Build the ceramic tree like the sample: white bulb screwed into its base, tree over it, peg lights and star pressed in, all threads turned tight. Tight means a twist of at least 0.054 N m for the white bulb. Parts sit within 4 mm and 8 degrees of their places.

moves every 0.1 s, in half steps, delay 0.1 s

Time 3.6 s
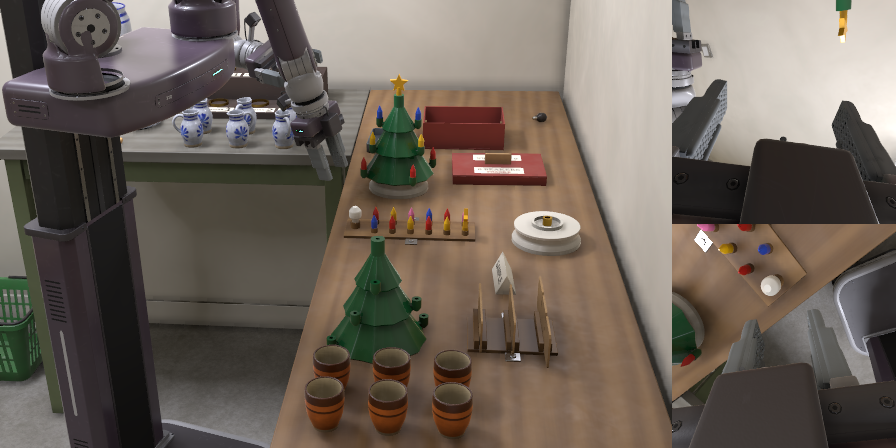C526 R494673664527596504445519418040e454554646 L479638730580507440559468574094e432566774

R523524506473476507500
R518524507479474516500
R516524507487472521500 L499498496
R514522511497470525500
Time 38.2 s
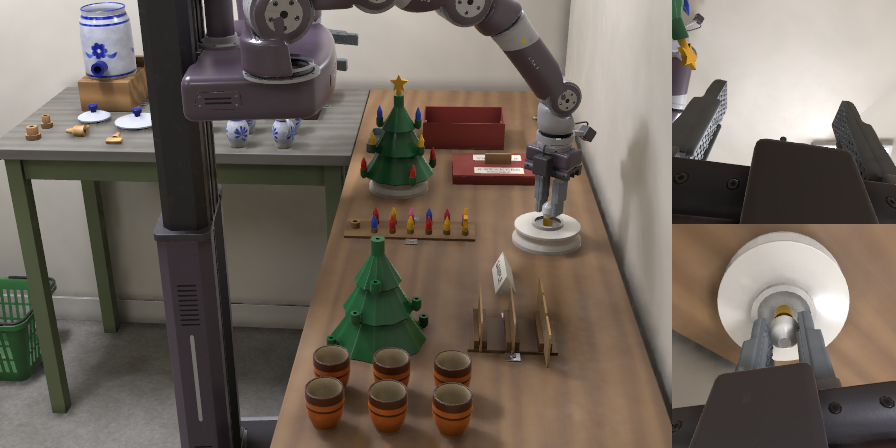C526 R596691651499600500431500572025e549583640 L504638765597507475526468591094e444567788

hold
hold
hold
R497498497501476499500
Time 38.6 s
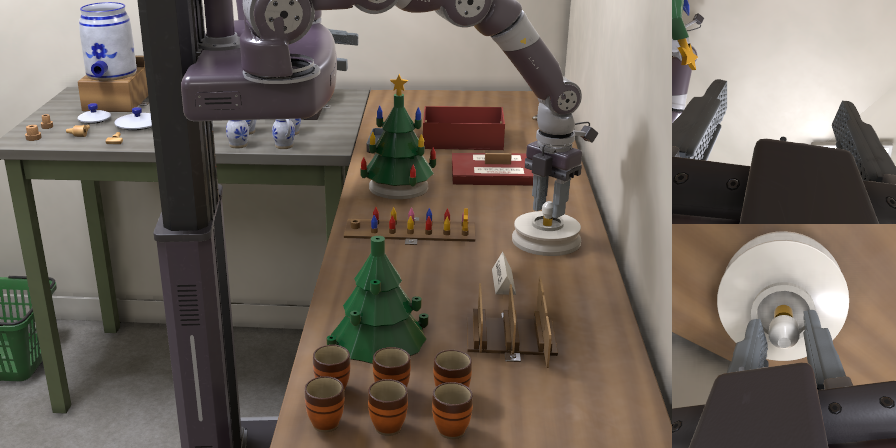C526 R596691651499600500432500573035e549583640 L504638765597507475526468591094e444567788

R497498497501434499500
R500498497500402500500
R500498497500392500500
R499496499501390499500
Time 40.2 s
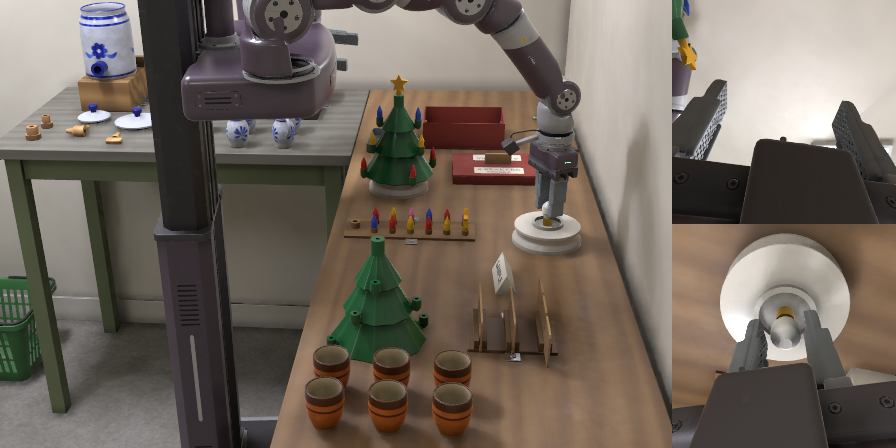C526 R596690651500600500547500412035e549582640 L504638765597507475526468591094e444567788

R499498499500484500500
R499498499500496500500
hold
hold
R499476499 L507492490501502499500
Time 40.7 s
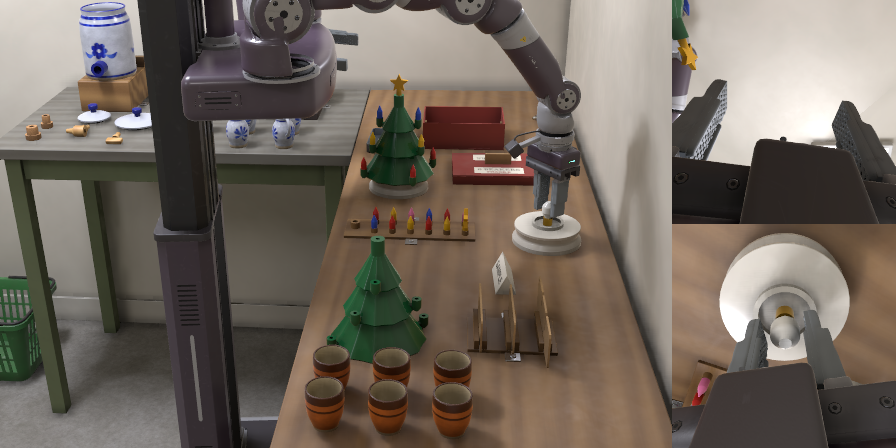C526 R596690651500600500554500416035e549582640 L504638765597507475526468591094e444567788

R496452496 L517486483503504500460
R489434483499502501500 L527482473506508500460
R474430466499506504500 L532478465508512500474
R455434444494514509500 L539472457513518499500
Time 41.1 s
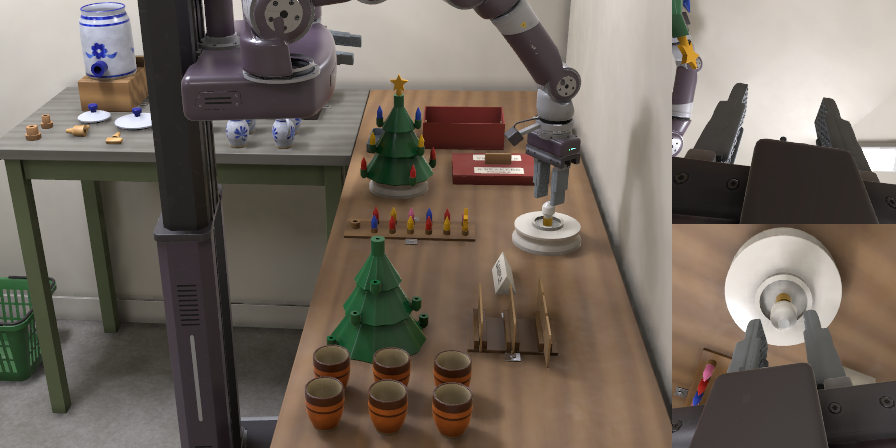C526 R595680649500600499553500415035e548569638 L509635761595508471530465589050e450563789

R440442424489520511500 L542470452516522499500
R430454411482522513500 L544472447518524499500
R426460407479522513500 L544472445521526496500
R425466406475522511500 L542472443524530493500
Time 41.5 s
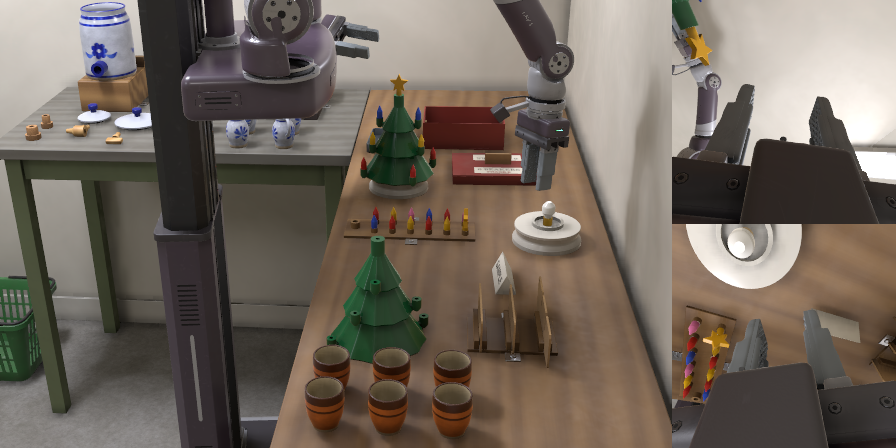C526 R584670636493600493543496410035e546558634 L517630753591511459541456580050e462557789

R426470404472522506500 L539472440525530491500
R427474400472522497500 L538474442524528490500
R429476398472520489500 L537476440525528489500
R432480398477516480500 L534476438525528486500
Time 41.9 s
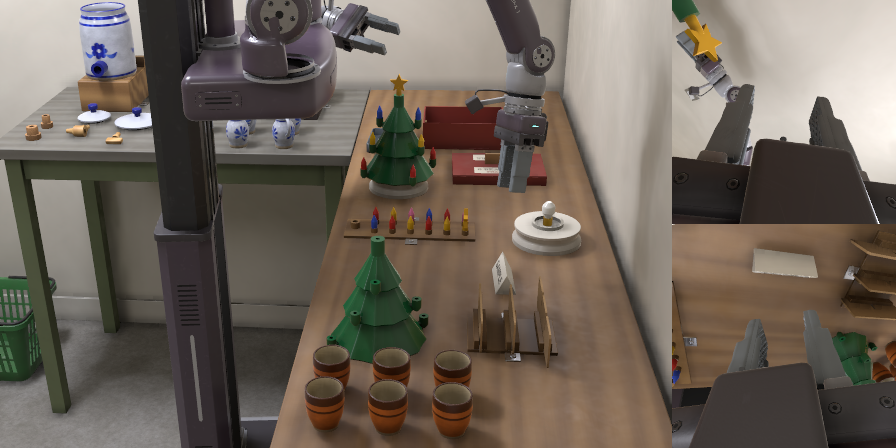C526 R568663614489596475527479406035e539546626 L528624739580516442554440558050e484548784

R435482401486512472500 L534476438524528484500
R435486404496508467500 L532476436524528484500
R433488408504504467500 L531478435524526482500
R430492411513504470500 L529480433523526480500
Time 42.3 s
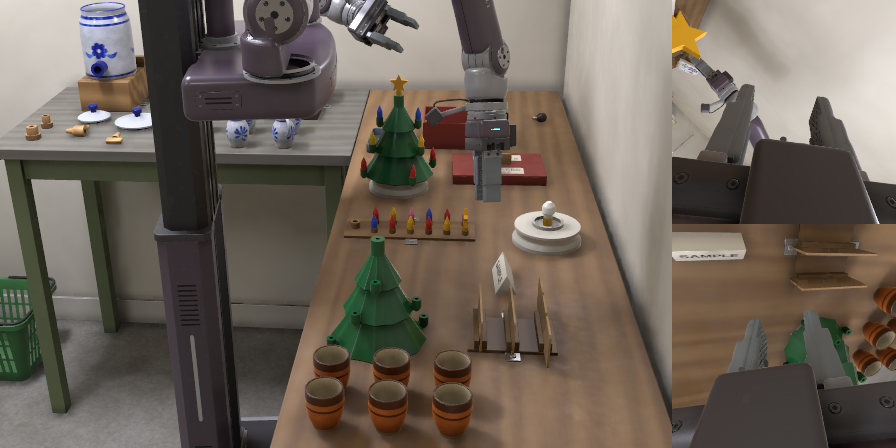C526 R556660596503595469515468406035e529540617 L534620728570519431557427537050e497542777

R430494411518504470500 L529480433523526480500
R429496413520502472500 L527482433521526479500
R429498415520502474500 L525484432520526477500
R429500415521502476500 L525484432518526476500
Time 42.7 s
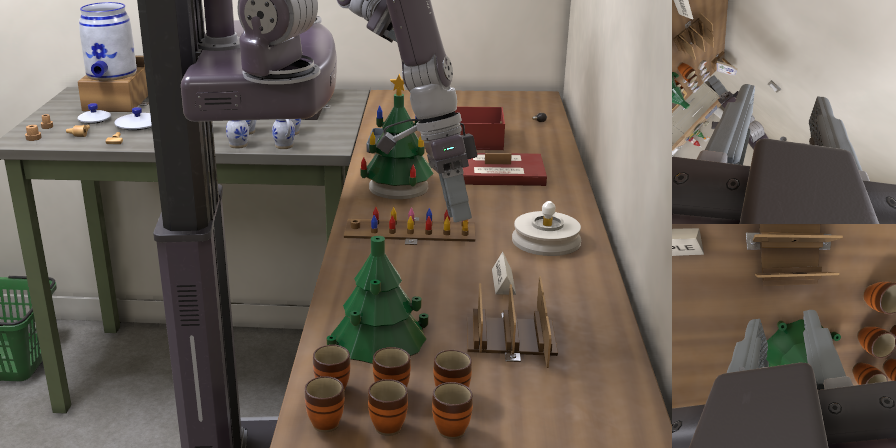C526 R540659576526595483507480402035e498542602 L541616712557523421549414511050e513535761

R430500414521504476500e446512432 L524486431518526476500e524488459
R432502413517506474500e457510415 L521488431517526474500e532484431
R435504410514508472500e454518410 L519488426515528476500e527484428
R433506408510512470500 L515490425515528476500e527486428
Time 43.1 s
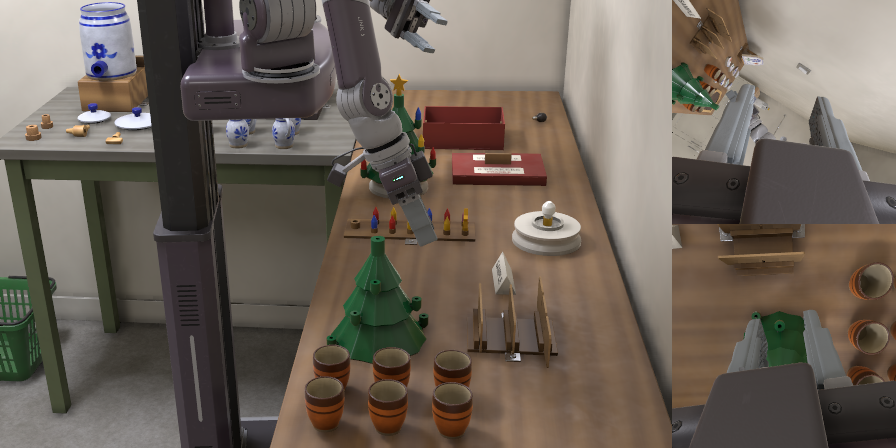C526 R526659559544590495501494400035e487545586 L546614697545524414534406491050e521531746

R433506408507514470500 L512492428514526474500
R436508417503518475500 L510494431514526474500
R443508427500520480500 L508496429515528476500
R456508445497518489500 L508498429515528476500
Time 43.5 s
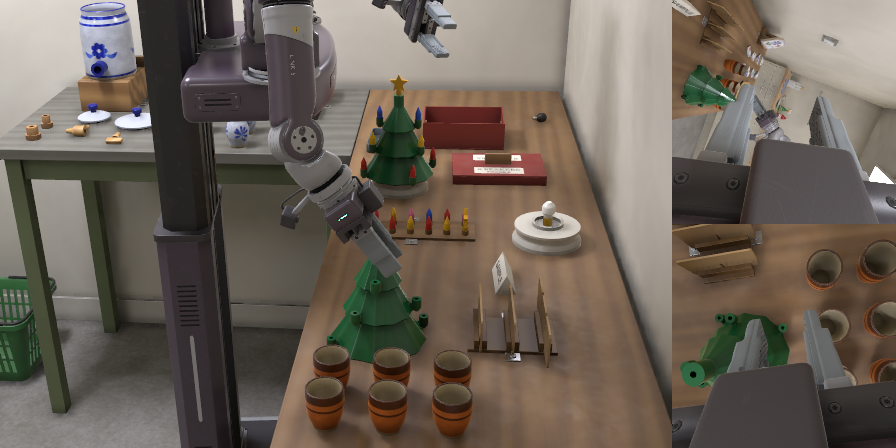C526 R513660540561579494490501401035e475554574 L549613681531528409513404475050e525529731

R470506462499514496500 L507500431515528476500
R486502480 L504502431517528477500
R496500493499504501500 L500504429517528477500
L497508429517528477500
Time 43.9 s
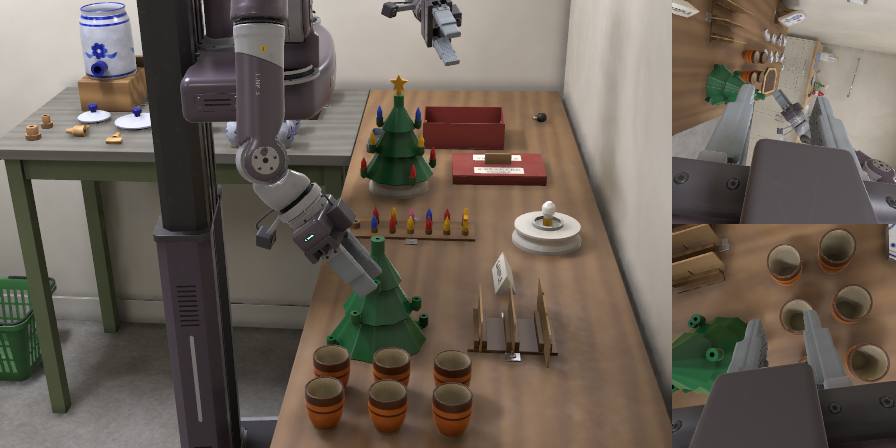C526 R508662533564576489482501402035e472556571 L550613666517535408491407463050e525527718

L494508432518528479500
L493510434518528479500
L491512432518530479500
L488514432515530479500
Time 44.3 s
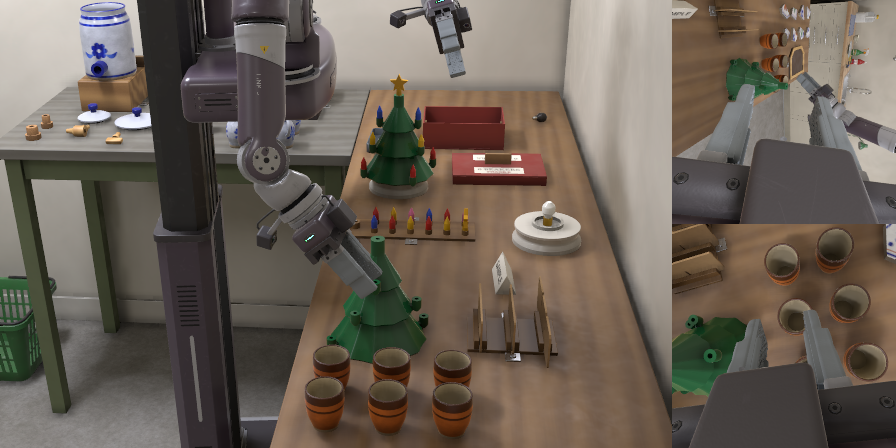C526 R508662533563577488482500402035e472556572 L549616651504545411469416456050e523525706

L487514434515528479500
L486516435515528476500
L484518434515528476500
L481520434515528476500
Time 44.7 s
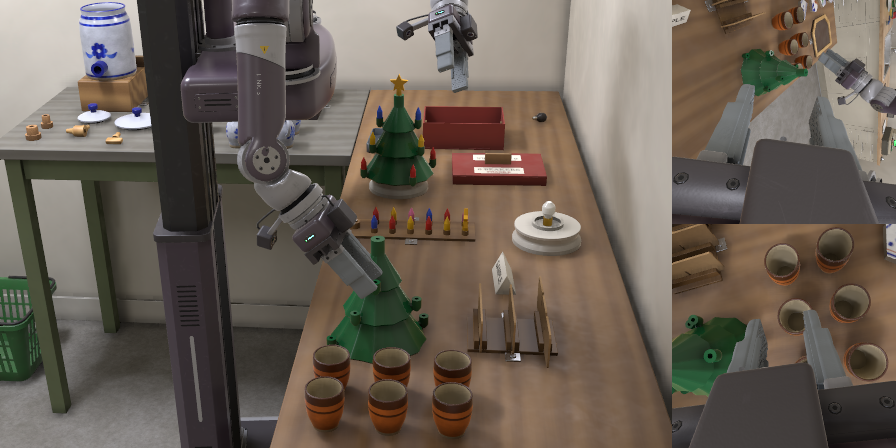C526 R508662533563577488482500402035e472556572 L546619636494556417446428456050e521526695

L480522435514528474500
L480522438511528474500
L479522439510528473500
L477524438510528473500
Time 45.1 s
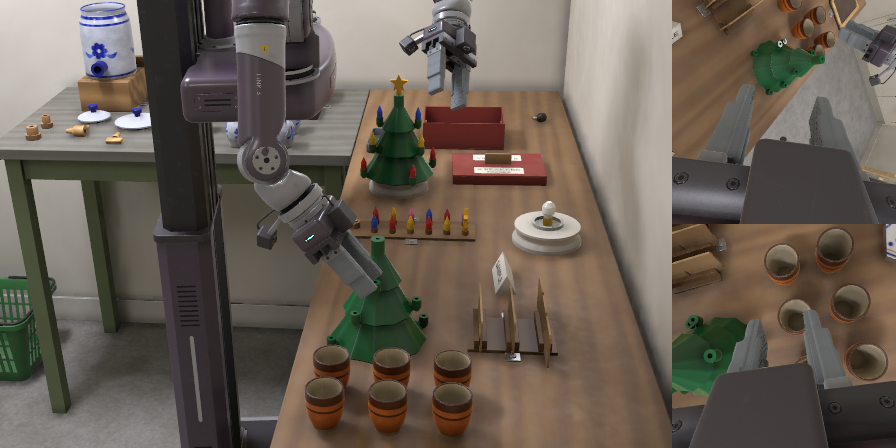C526 R508662533563577488482500402035e472556572 L542624622488565425426444463050e519529685

L476526439507528473500
L474526441506528475500
L473526442504530473500
L473528442501530473500
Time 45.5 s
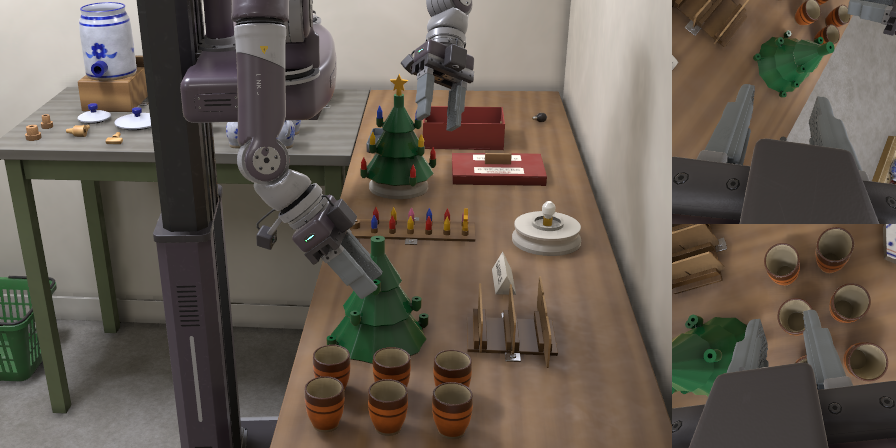C526 R508662533563577488482500402035e472556572 L536630608486572431411461477050e516533674

L471528444500530475500
L469530444498530476500
L469530444498532476500
L467532445496532476500
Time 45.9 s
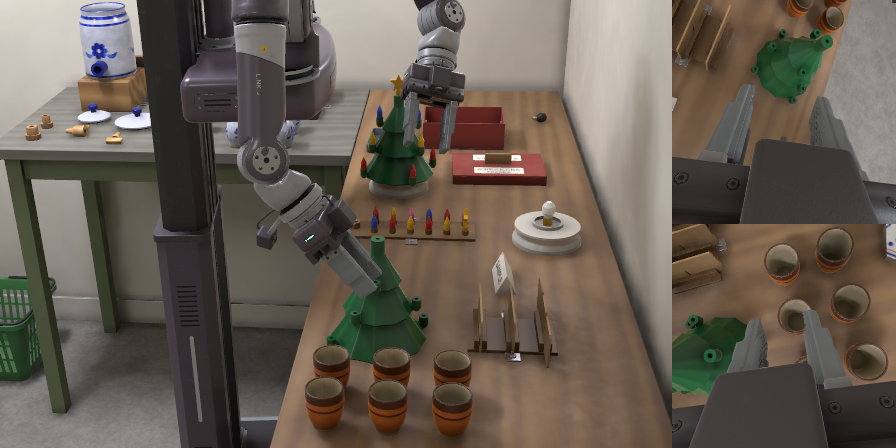C526 R508662533563577488482500402035e472556572 L530636596484574435402478499050e513540665

L467532445493532479500
L467536448491532483500
L466536449491528486500
L469536452493524490500
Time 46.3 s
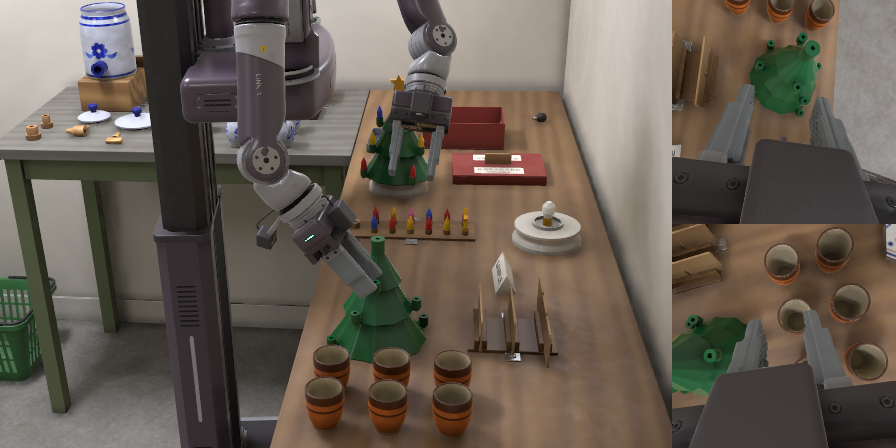C526 R508662533563577488482500402035e472556572 L523644584480574436403493523050e511550657

L469536455494520492500
L474534463494514494500
L481532470496510496500
L487528476497506497500
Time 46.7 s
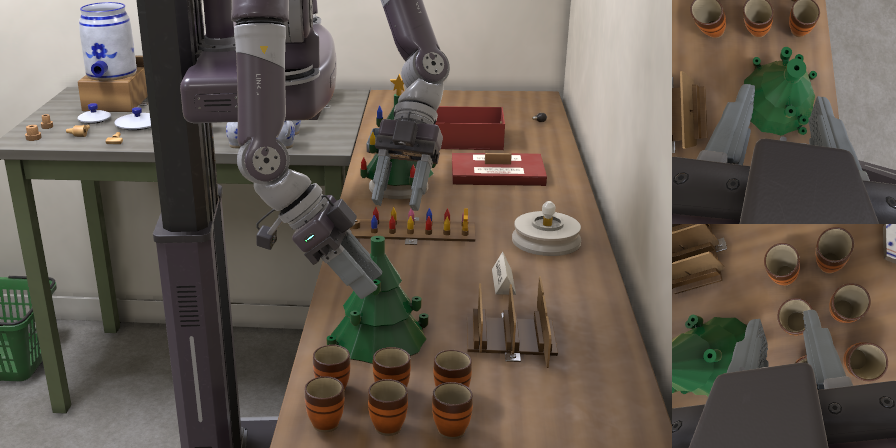C526 R508662533563577488482500402035e472556572 L517651574475573437407499535050e509559651

L491522483
L496512493
hold
hold
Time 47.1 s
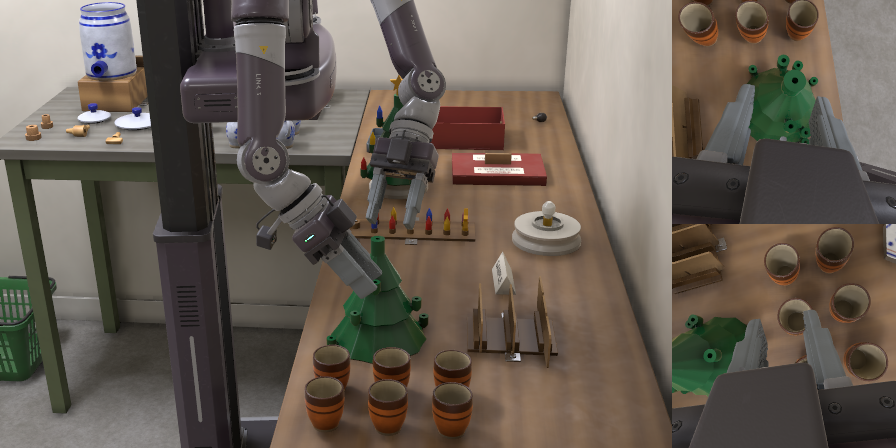C526 R508662533563577488482500402035e472556572 L516655571474573437407500537050e508563650

L500498503
hold
hold
R500498506
R501498507 L499496504
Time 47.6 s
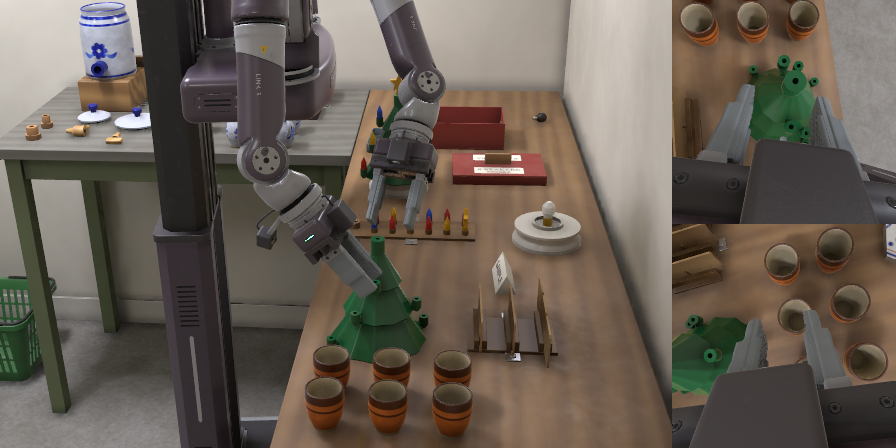C526 R508662533563577488482500402035e472556572 L516655571475573437407500537050e508563650

hold
hold
hold
L490508496
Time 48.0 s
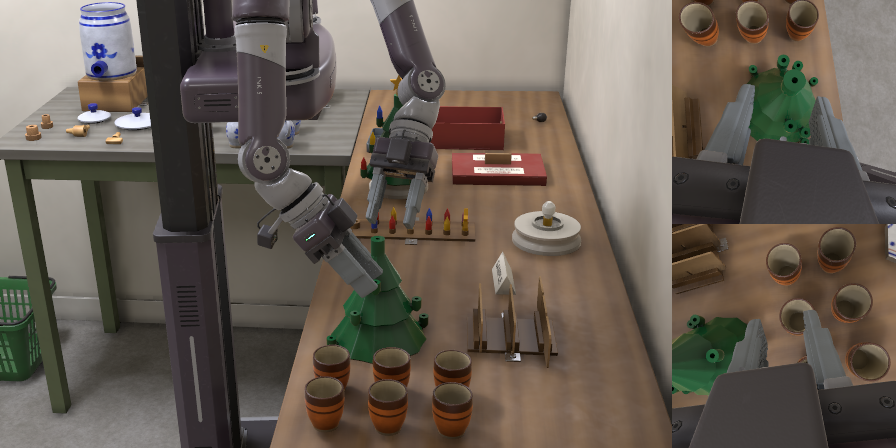C526 R508662534563577488482500402035e472555572 L516655571475573437407500537050e508563650

L482520487
L479528482
L483528480
L489524486
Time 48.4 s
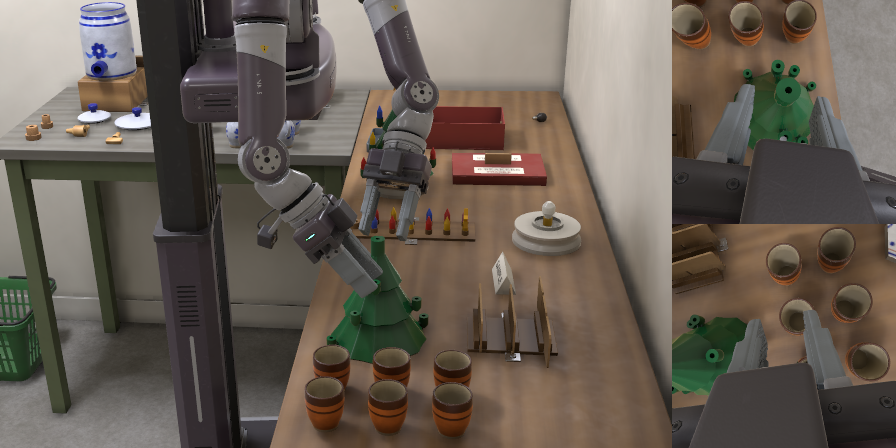C526 R508662534563577488482500402035e472555572 L512660568474573437407500537050e507567648

L493516490
L496506496
hold
hold
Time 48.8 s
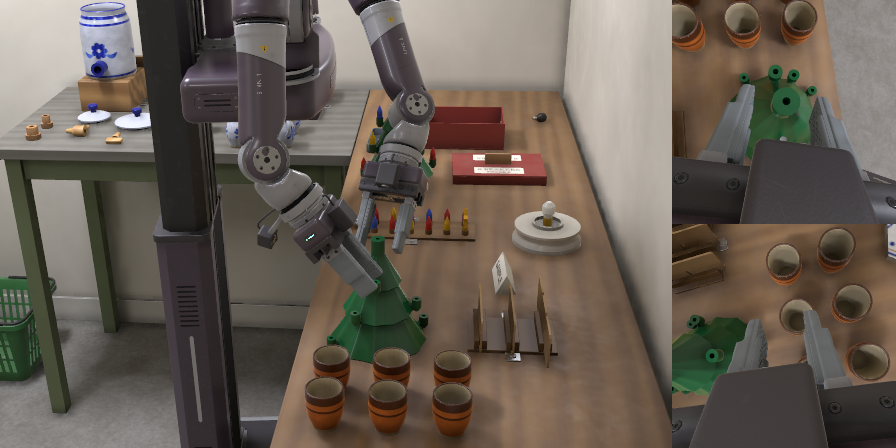C526 R508662534563577488482500402035e472555572 L511663565474573437407500537050e506572646

hold
L500498503499500499460
L500498503500500500460
L500498503500500500467
hold
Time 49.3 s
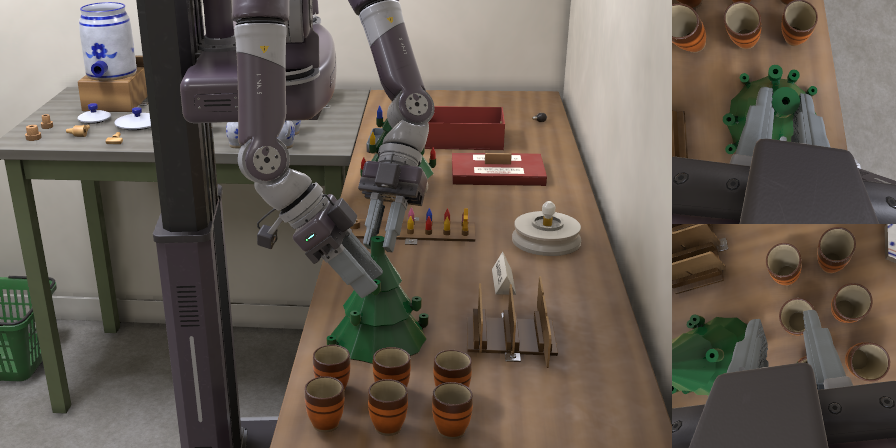C526 R508662534563577488482500402035e472555572 L511663565475573437407500537021e506572646

hold
hold
L500476503
L503452508500498500500
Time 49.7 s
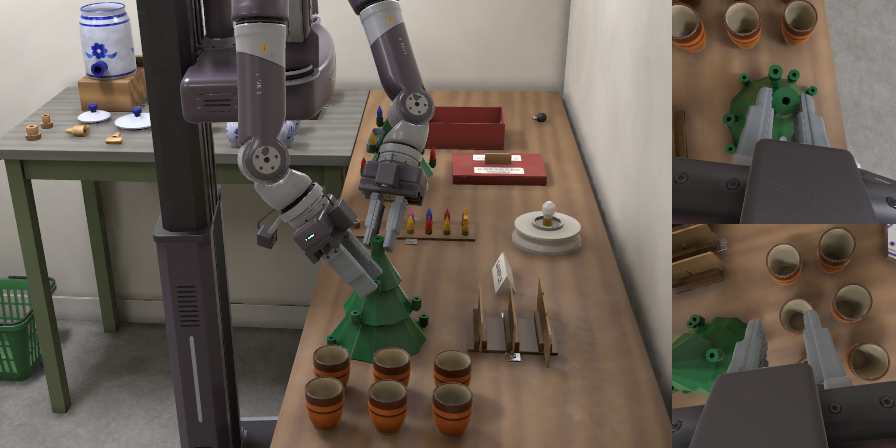C526 R508662533563577488482500402035e472555572 L511662566475574437407500537021e506570646

L513424524497492500500
R499496504 L524414549497486500500
L534412568497478500500
L541422578499470501500
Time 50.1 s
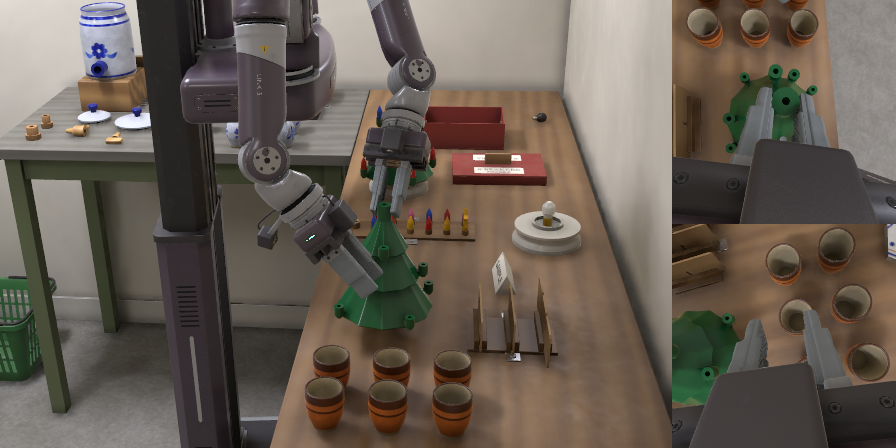C526 R508662533563577488482500402035e472555572 L516646575482573435404500527021e506552653

L548432582499468501500
L553440583500468500500
L558446583499468499500
L564452586497466500500
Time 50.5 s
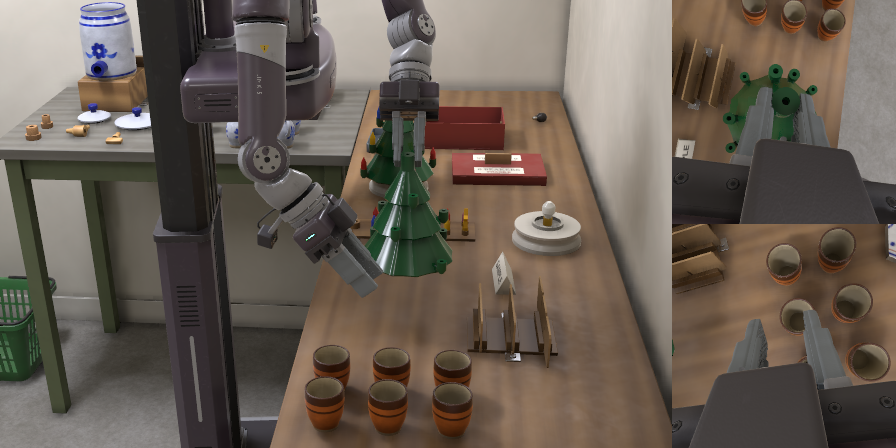C526 R509662534563577489482500402035e472555572 L527634592498573432400500504021e506537665

L567458589499466501500
L570462589500466500500
L575468586499466499500
L578474586499466499500
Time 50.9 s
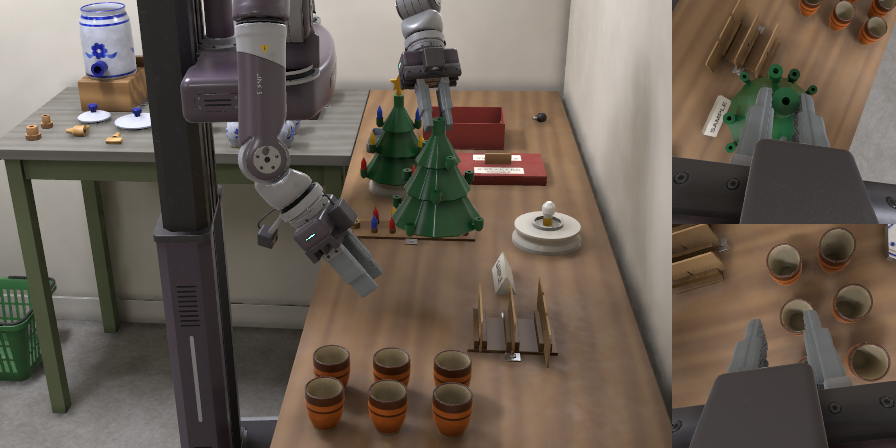C526 R509662534563577488482500402035e472555572 L540628608512573433402500482021e507530675

L581482586499466501500
L584486583499466501500
L587492580499466499500
L588498579499464499500
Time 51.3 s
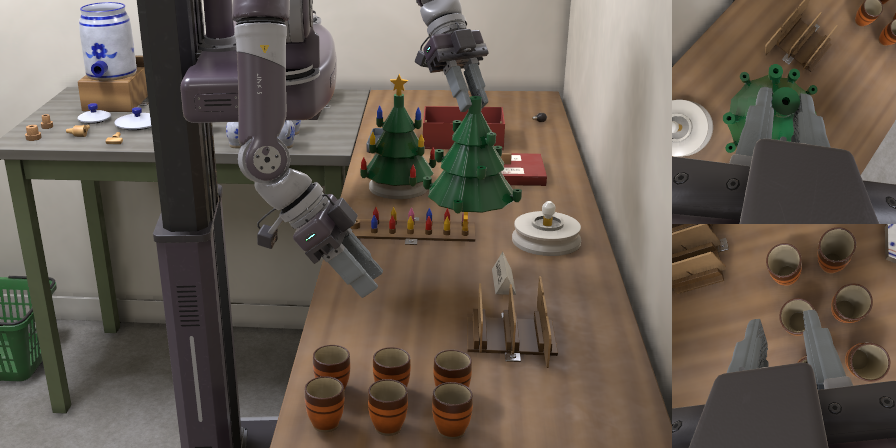C526 R509662534563577488482500402035e472555572 L559626627530573439410500456021e511527686

L589506577500464500500
L591512576500466500500
L592518572497466500500
L589524566499466501500
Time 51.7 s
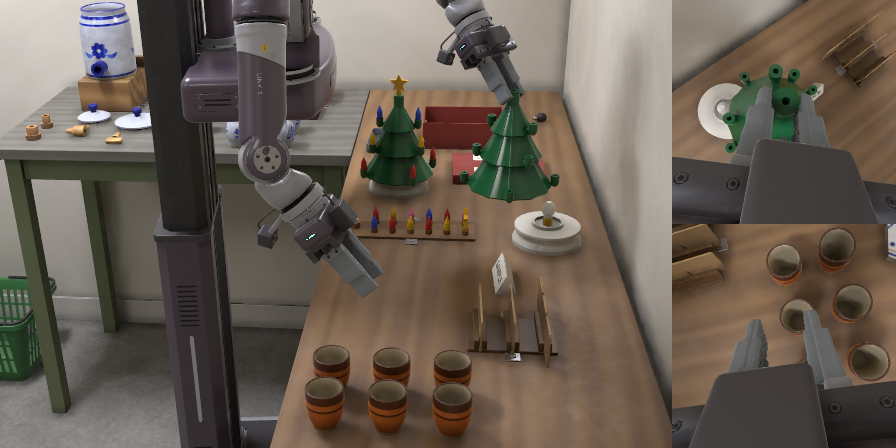C526 R509662534563577488482500402035e472555572 L576628641543573447422500438021e517529690

L581530558500468500500
L569530546499470499500
L547528532499480499500
L527522518499488501500
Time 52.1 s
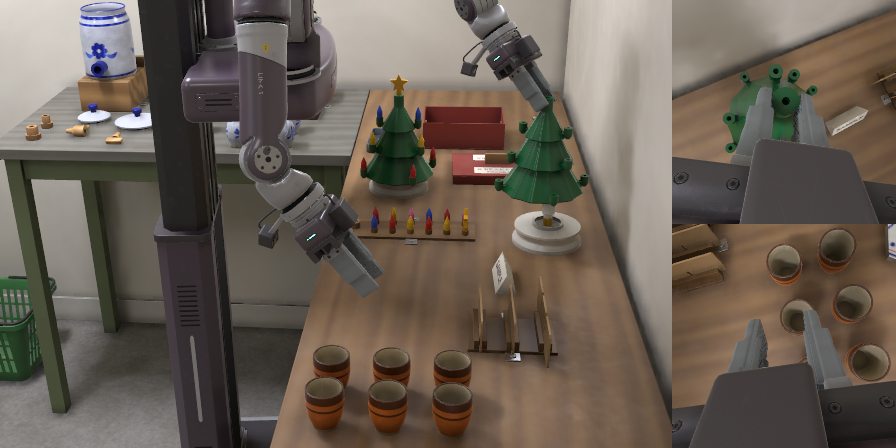C526 R509662534563577488482500402035e472555572 L594637652554573458438500421021e526539693

L510510510
L501500504
hold
hold
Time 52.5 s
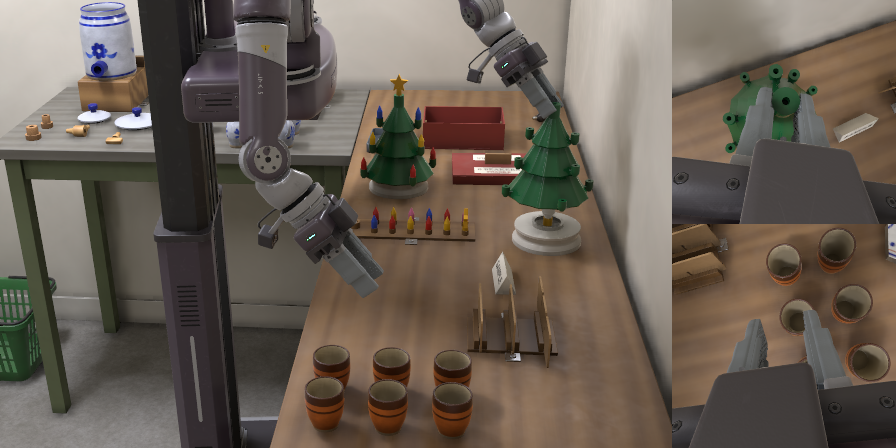C526 R509662534563577488482500402035e472555572 L595639652554574459440500420021e527540693

hold
hold
L497494503
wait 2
L499514499500500497500
L500534497500498497500
L499546499499498499500
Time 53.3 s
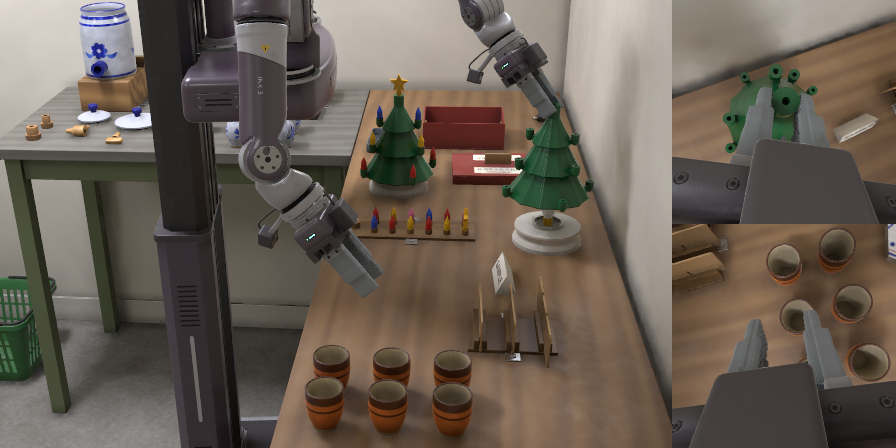C526 R509662534563577488482500402035e472555572 L596641652555573460440501420021e528544692

L499544499
L496536501
L494524503
L494512503
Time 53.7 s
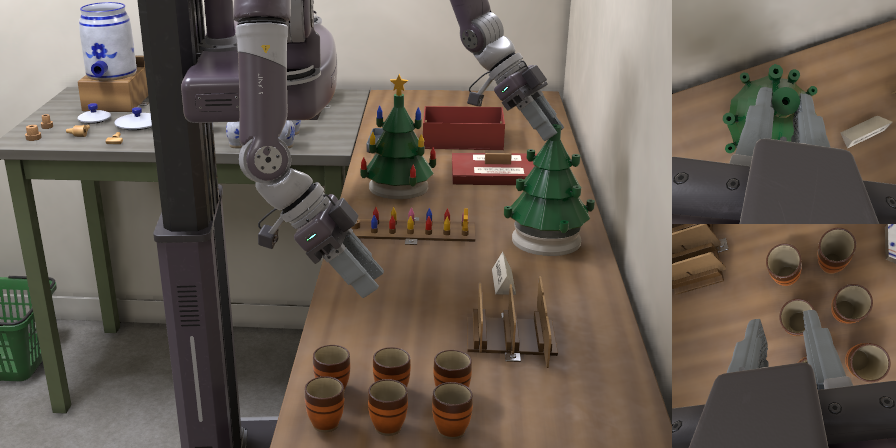C526 R509662534563577488482500402035e472555572 L596650651555573459441500420021e531551690

L494510503
L496508501
L497510503
L497506503
